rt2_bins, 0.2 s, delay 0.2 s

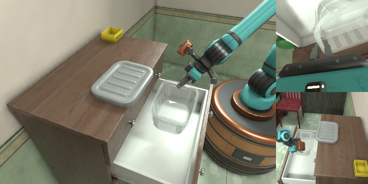R 620 -65 252, 46 -30 -84, 71 70 14, 16. Camera 1082 500 816, -30 -69 -66, -92 39 1

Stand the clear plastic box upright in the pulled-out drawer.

0 128 124 95 128 128 128 226
